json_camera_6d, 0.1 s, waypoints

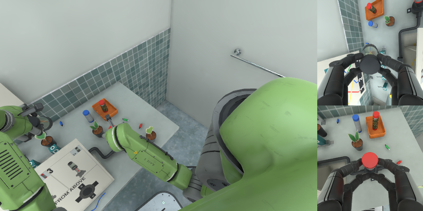R -209 133 709, -36 12 93, 79 -48 37, 26, tips 18 -21 147, 18 22 147, -18 6 142, -18 -6 141. L -449 62 523, -28 14 95, 51 86 2, 29, tips 18 22 145, 18 -23 145, -18 -22 146, -18 23 146. Base. Camera 814, 0 -60 -80
{"right": {"position": [-0.209, 0.133, 0.709], "rotation": [-0.493, -0.867, -0.078, 0.793, -0.484, 0.370], "gripper": 0.026, "thumb": [0.018, -0.021, 0.147], "index": [0.018, 0.022, 0.147], "middle": [-0.018, 0.006, 0.142], "ring": [-0.018, -0.006, 0.141]}, "left": {"position": [-0.449, 0.062, 0.523], "rotation": [0.814, -0.486, 0.317, 0.506, 0.862, 0.023], "gripper": 0.029, "thumb": [0.018, 0.022, 0.145], "index": [0.018, -0.023, 0.145], "middle": [-0.018, -0.022, 0.146], "ring": [-0.018, 0.023, 0.146]}, "base": [0.000, 0.000, 0.000]}

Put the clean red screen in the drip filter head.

{"right": {"position": [-0.201, 0.155, 0.727], "rotation": [-0.499, -0.864, -0.068, 0.791, -0.487, 0.372], "gripper": 0.012, "thumb": [0.018, -0.005, 0.141], "index": [0.018, -0.002, 0.138], "middle": [-0.018, 0.001, 0.140], "ring": [-0.018, -0.001, 0.139]}, "left": {"position": [-0.450, 0.063, 0.524], "rotation": [0.817, -0.482, 0.318, 0.504, 0.864, 0.015], "gripper": 0.014, "thumb": [0.017, -0.002, 0.135], "index": [0.022, 0.012, 0.128], "middle": [-0.014, 0.012, 0.129], "ring": [-0.014, -0.012, 0.129]}, "base": [0.001, 0.000, 0.000]}
